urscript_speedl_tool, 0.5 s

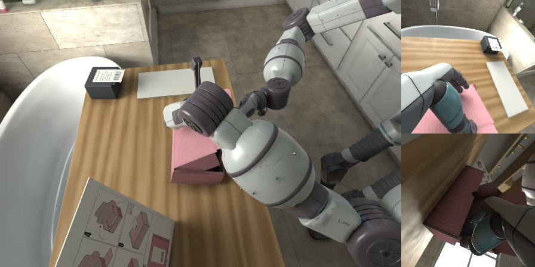R 2 618 534, -97 6 24, -25 -5 -97, 0, tips 27 43 153, 34 60 154, 6 61 151. L -31 542 485, 34 66 68, 89 -46 0, 84, tips 14 -9 153, 30 -113 155, 5 -113 155. Base. Camera 723, -2 81 59, 100 2 0

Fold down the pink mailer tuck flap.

speedl(in_tool([0.000, 0.000, 0.000, 0.00, 0.00, 0.00]), a=5) # right
rq_move(255) # right
set_thumb([-0.002, -0.004, 0.000]) # right
set_index([0.002, 0.011, 0.005]) # right
set_middle([0.000, 0.000, 0.000]) # right
speedl(in_tool([0.023, -0.010, 0.007, -0.25, 0.02, -0.30]), a=5) # left
rq_move(35) # left
set_thumb([0.013, 0.025, 0.000]) # left
set_index([0.000, -0.009, 0.000]) # left
set_middle([0.000, -0.010, 0.000]) # left
set_base([0.000, 0.000, 0.000])
